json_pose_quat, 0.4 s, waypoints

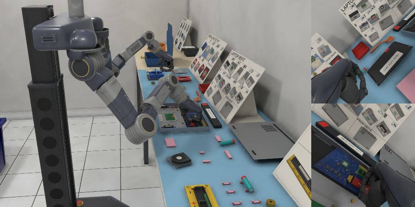R 511 -22 12, 0 1 -100, 100 -1 0, 0, tips 17 39 106, 19 51 107, 7 43 74, -10 40 66, -21 39 60. L 459 503 113, 0 -1 -100, -99 17 0, 0, tips 17 -41 106, 20 -50 107, 7 -45 63, -10 -43 56, -22 -42 51. Base. Camera 219 -1321 620, 9 93 -36, 100 -10 0
{"right": {"position": [0.511, -0.022, 0.012], "rotation": [0.002, -0.711, -0.703, -0.005], "gripper": 0.000, "thumb": [0.017, 0.039, 0.106], "index": [0.019, 0.051, 0.107], "middle": [0.007, 0.043, 0.074], "ring": [-0.010, 0.040, 0.066], "little": [-0.021, 0.039, 0.060]}, "left": {"position": [0.459, 0.503, 0.113], "rotation": [0.003, 0.645, -0.764, 0.001], "gripper": 0.000, "thumb": [0.017, -0.041, 0.106], "index": [0.020, -0.050, 0.107], "middle": [0.007, -0.045, 0.063], "ring": [-0.010, -0.043, 0.056], "little": [-0.022, -0.042, 0.051]}, "base": [0.000, 0.000, 0.000]}

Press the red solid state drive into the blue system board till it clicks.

{"right": {"position": [0.512, -0.023, 0.031], "rotation": [0.002, -0.711, -0.703, -0.003], "thumb": [0.017, 0.043, 0.105], "index": [0.019, 0.048, 0.106], "middle": [0.007, 0.043, 0.069], "ring": [-0.010, 0.040, 0.061], "little": [-0.020, 0.039, 0.055]}, "left": {"position": [0.460, 0.503, 0.113], "thumb": [0.020, -0.056, 0.095], "index": [0.022, -0.035, 0.096], "little": [-0.021, -0.042, 0.051]}}
